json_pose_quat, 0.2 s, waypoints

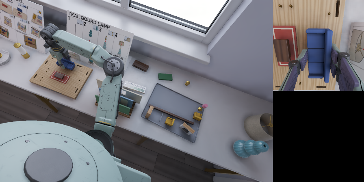R 626 436 70, 0 0 -100, 100 1 0, 43. Base. Camera 211 -86 911, 44 4 -90, 34 -93 12
{"arm": {"position": [0.626, 0.436, 0.070], "rotation": [0.002, -0.703, -0.711, 0.000], "gripper": 0.043}, "base": [0.000, 0.000, 0.000]}

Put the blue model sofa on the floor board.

{"arm": {"position": [0.627, 0.437, 0.067], "rotation": [0.002, -0.706, -0.708, 0.000], "gripper": 0.035}}
